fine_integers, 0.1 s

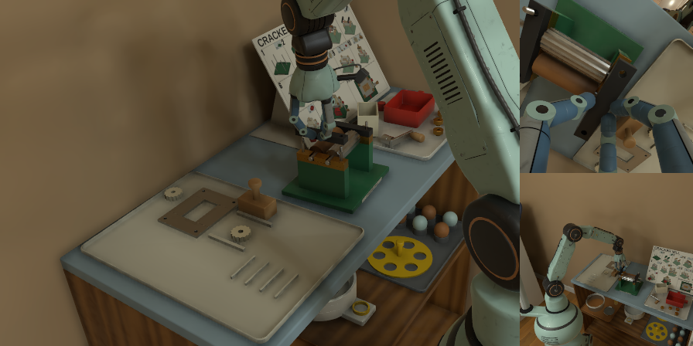R 303 -417 162, -3 -9 -100, 32 94 -9, 16, tips 0 -23 147, 10 8 144, -9 8 144. Base. Camera 113 622 713, 25 -82 -52, -97 -24 -9
30314,-41741,16243,-5096,-30823,1428,1599,0,-2274,14686,960,824,14390,-943,836,14413,0,0,0

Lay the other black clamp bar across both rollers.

30311,-41741,15782,-5197,-30886,1519,51,0,-1156,14248,440,260,13990,-459,260,14010,-25,-8,0
